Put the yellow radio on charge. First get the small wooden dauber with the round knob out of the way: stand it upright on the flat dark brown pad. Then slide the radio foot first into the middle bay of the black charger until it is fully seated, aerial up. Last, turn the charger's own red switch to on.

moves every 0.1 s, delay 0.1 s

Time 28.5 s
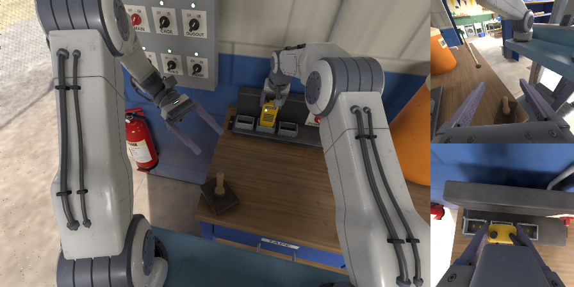C549 R552635419508593537597500477058e548552326 L495606344571539441435500424079e454528331

R500507499
R500506500
R500506500
R500506500
R500506500
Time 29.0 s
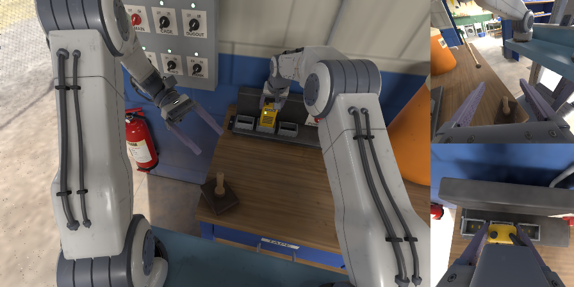C549 R552638419508593537597500477058e548553327 L495606344571539441435500424079e454528331

R500506500
R500507500
R500507500
R500499500
hold
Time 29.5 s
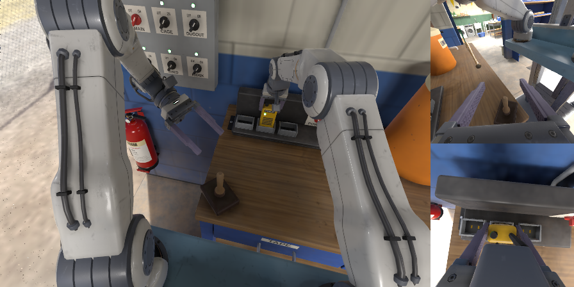C549 R552640419509593537597500477058e547554327 L495606344571539441435501424079e454528331

hold
hold
hold
hold
R500500500500500500522
hold
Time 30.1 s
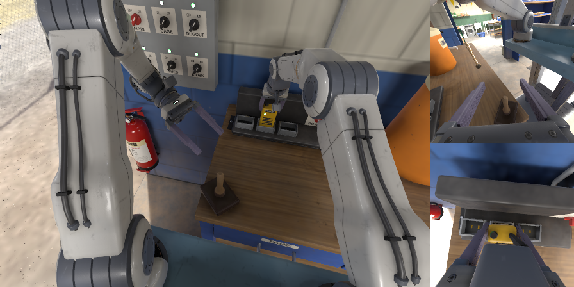C549 R552640419509593537597500477058e548554327 L495606344571539440435500424079e454528331

hold
hold
R500500499
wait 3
R499493497
R498484494
